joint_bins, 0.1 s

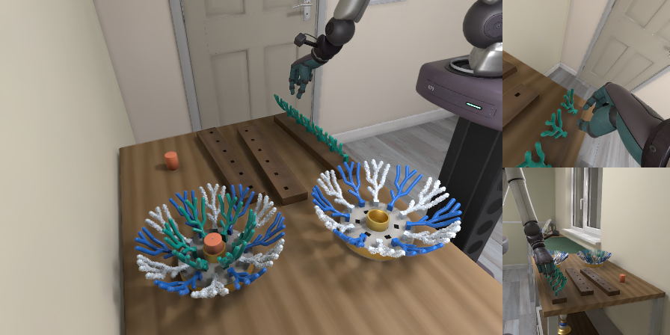R joints 44 34 -3 123 42 -18 -1, 359 -352 114, 23 2 -97, 9 -100 0, 11, tips 15 29 125, 15 65 125, 6 44 75, -10 40 66, -22 39 60. Torso joints 730. Base. Camera 810 531 508, -25 -78 -57, -94 34 -6

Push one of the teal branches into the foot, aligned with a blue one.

130 132 129 126 127 126 130 29 128 128 128 128 128 128 128 128 128 128 128 128 128 128 128 128 128 128 128
